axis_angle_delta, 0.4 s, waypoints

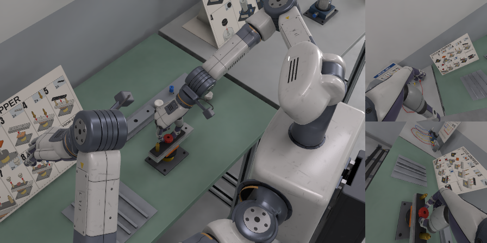R 458 -136 108, -1 0 -100, 60 80 -1, 13, tips 14 27 124, 15 65 126, 7 45 63, -10 43 56, -22 42 51. L 432 341 548, 0 0 -100, -100 0 0, 96, tips 15 12 123, 21 -106 124, 4 -106 125, -13 -107 122, -28 -104 102. Base. Camera -26 794 1435, 27 -58 -76, -87 -49 6

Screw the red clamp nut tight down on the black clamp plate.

right position: 0.0 0.0 -0.1; rotation: -0.01 0.00 -1.00 41.4; gripper: 0.0; thumb: 0.3 1.8 -0.5; index: 0.3 -1.7 -0.5; middle: 0.0 0.0 0.0; ring: 0.0 0.0 0.0; little: 0.0 0.0 0.0
left position: 0.0 0.0 0.0
base: 0.0 0.0 0.0
